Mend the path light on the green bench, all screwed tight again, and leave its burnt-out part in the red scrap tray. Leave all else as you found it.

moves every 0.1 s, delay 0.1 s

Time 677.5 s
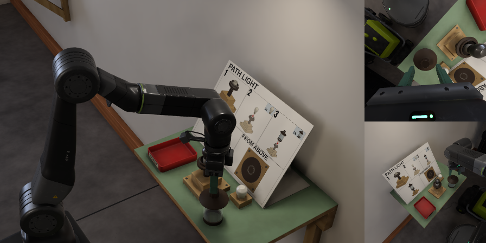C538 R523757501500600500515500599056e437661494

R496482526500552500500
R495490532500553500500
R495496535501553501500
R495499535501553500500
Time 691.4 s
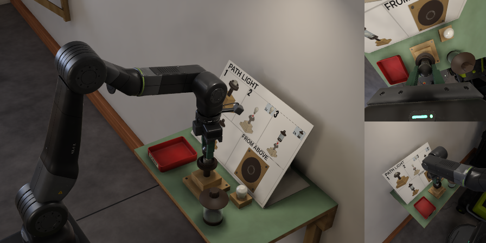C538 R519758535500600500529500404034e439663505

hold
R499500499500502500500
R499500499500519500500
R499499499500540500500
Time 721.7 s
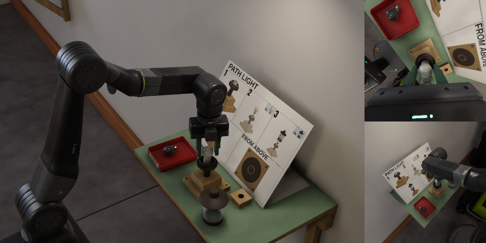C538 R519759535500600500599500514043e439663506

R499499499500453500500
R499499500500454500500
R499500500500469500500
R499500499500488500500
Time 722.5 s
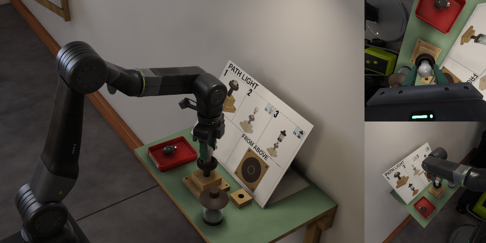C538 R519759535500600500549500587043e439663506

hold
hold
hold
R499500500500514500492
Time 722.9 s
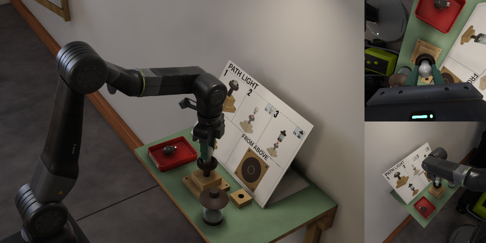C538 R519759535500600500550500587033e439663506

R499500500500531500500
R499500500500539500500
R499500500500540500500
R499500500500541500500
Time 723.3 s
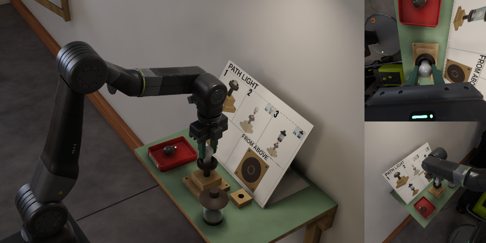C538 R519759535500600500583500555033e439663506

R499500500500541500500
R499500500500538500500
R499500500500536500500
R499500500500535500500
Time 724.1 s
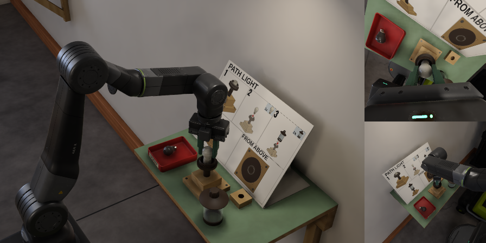C538 R519759535500600500593500462033e439663506

R499499500500503500523
hold
hold
hold
hold
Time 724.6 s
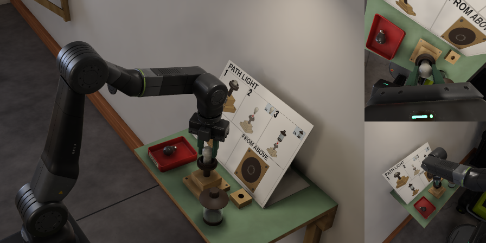C538 R519759535499600500592500461033e439663506

hold
hold
hold
R499499499500500500500
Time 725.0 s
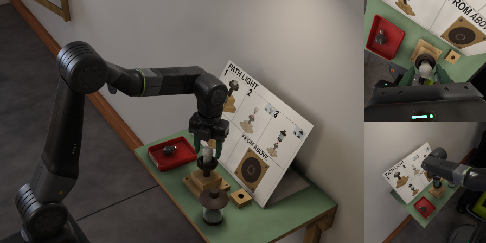C538 R519759535499600500592500460056e439663506

R499491499500492500500
R499480499500483499500
R499474496500470499500
R500473492500459500500
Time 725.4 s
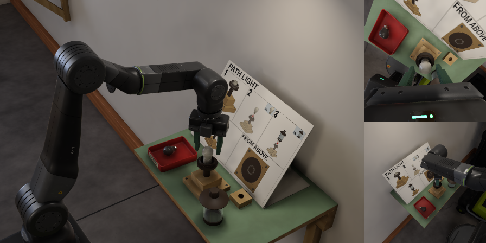C538 R519755535500600500596500472056e438663505

R502481480500452500500
R503492468500449500500
R503498462500448500500
R504499460500448500500
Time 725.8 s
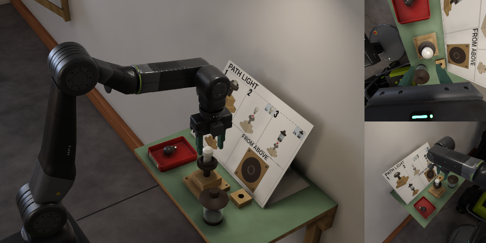C538 R520747525500600500587500549056e435661501

R504500460499448500500
R503502461499448500500
R503508467499450500500
R502516473499453500500
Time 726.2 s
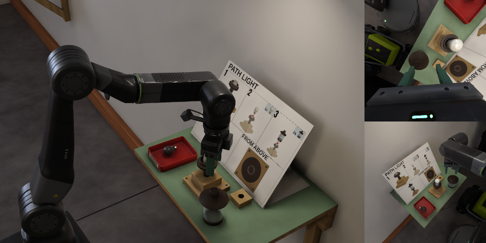C538 R522748507500600500526500597056e435660495

R501521483500462500500
R500521492500472500500
R499514498499483500500
R499505500
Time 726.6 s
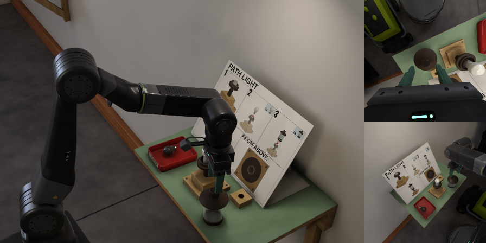C538 R523756501500600501477499597056e438661494

hold
hold
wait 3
R499507500
R499514500
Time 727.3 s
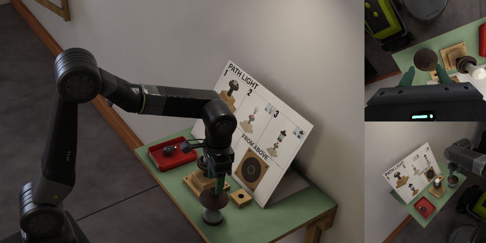C538 R523758501500600500472500596056e439661494

R499516501
R498514501
R498512500
R499510500
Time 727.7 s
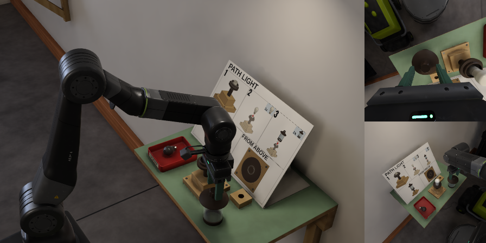C538 R523764501499600500472500596056e441662495

R499505500501500499500
R499501500
hold
hold
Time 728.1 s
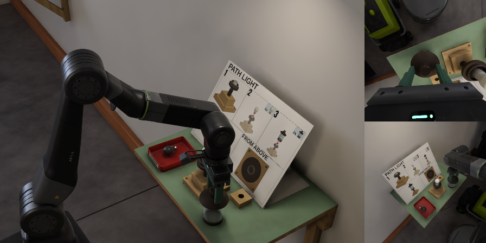C538 R523767501500600500472500596056e442663495

R499499500500500500467
hold
hold
hold
hold
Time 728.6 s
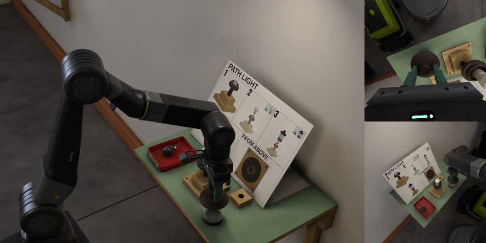C538 R523767501500600500472500596031e442663495

hold
R499494500500498500500
R499483500500496500491
R499472500500486500500
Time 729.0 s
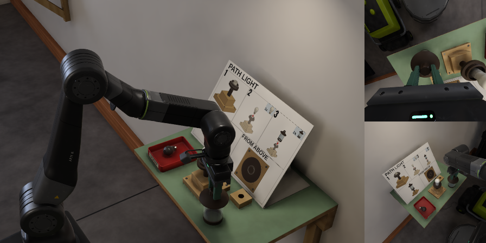C538 R523766501500600500470500595029e442663495

R499465500500471500500
R499460500499459500500
R499455500499452500500
R499454500500449500500
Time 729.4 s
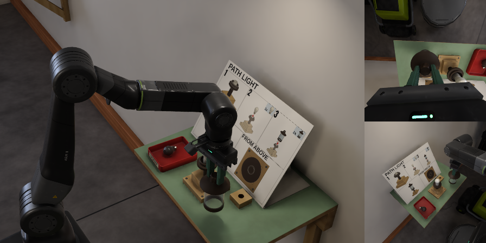C538 R523750501500600500429500570029e437660493

R499453500500448500500
R499454502500448500500
R498456507500448500500
R497465516500447500500
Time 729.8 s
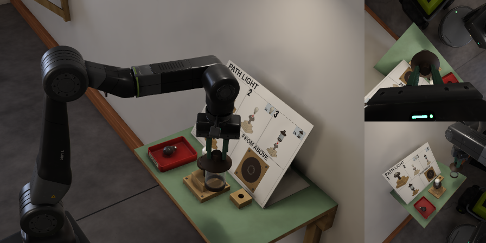C538 R523729502500600500400500498029e432659492

R496476527500447500500
R495486534500448500500
R495494537500448500500
R495499538500448500500
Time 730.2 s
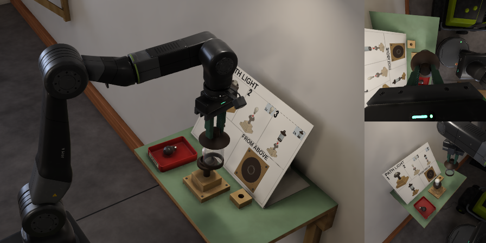C538 R521720514500600499432499427029e431659495

R495500539501448500500
R494504536501449500500
R494512532501452500500
R496522523500464500500
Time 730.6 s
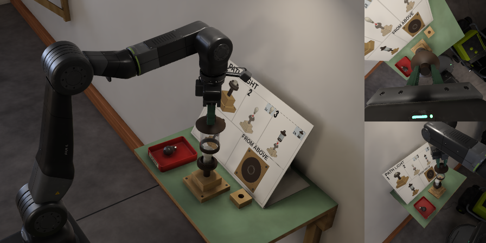C538 R519722531500600500504500400029e432660500

R498530510500482500500
R499530501
R499525498
R499515499
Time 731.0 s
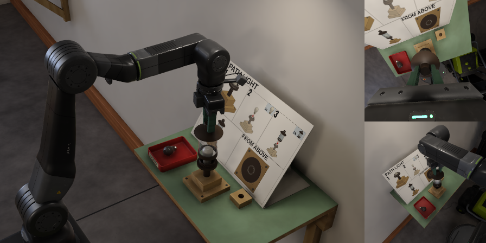C538 R519734535500600500529500404029e433661502

R499505499
hold
hold
R499499500
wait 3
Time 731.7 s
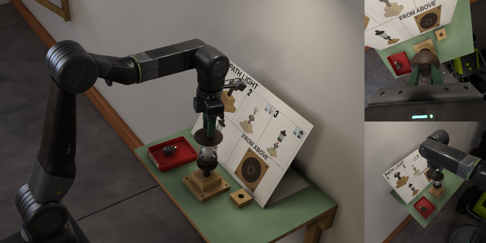C538 R519737535500600500528500404029e434661503

R499500499
R499502499
R499505499
R498506500
R498503500
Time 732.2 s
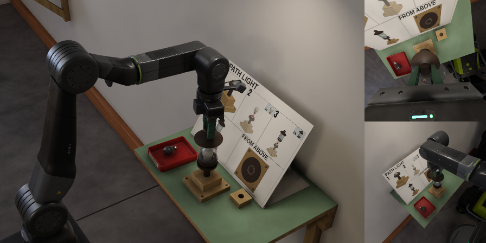C538 R519739535500600500528500404029e434661503

R499501500
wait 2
R499501500501522500500
R499501500501545500500
R499501500501553500500
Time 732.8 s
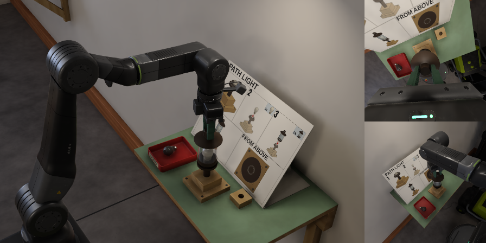C538 R519739535500600500515500401029e434661503

R499501500500554499500
R499501500500555499500
R499501500500555500500
R499501500500554500500
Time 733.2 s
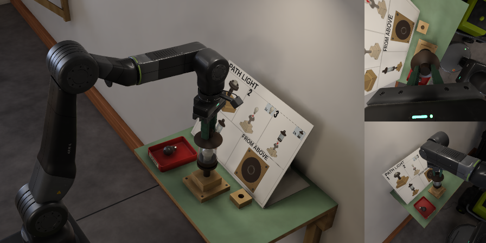C538 R519740535500600500438500421029e434661503

R499501500500554500500
R499501500500554500500
R499501500500554500500
R499501500500555500500
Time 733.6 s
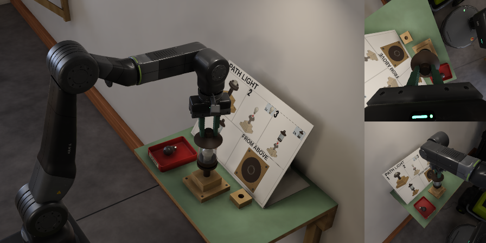C538 R519740535500600500400500491029e434661503

R499501500500555500500
R499501500500554500500
R499501500500554500500
R499501500500554500500
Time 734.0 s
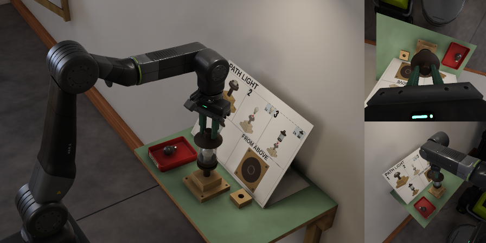C538 R519740535500600500426500567029e434661503

R499501500500554500500
R499501500500555500500
R499501500500555500500
R499501500500554500500
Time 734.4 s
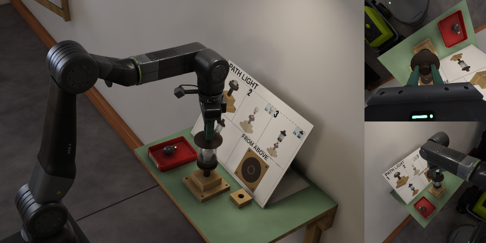C538 R519740535500600500499500600029e434661503

R499501500500554500500
R499501500500554500500
R499501500500554500500
R499501500500555500500
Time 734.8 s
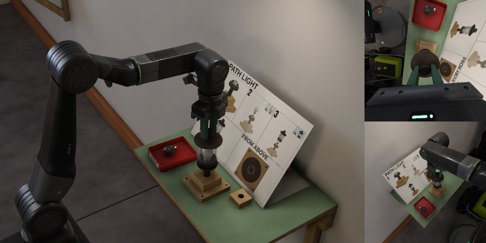C538 R519740535500600500572500569029e434661503

R499501500500555500500
R499501500500554500500
R499501500500554500500
R499501500500554500500
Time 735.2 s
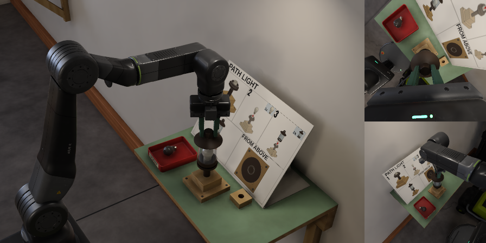C538 R519740535500600500600500504029e434661503

R499501500500551500500
R499501500500532500500
hold
hold
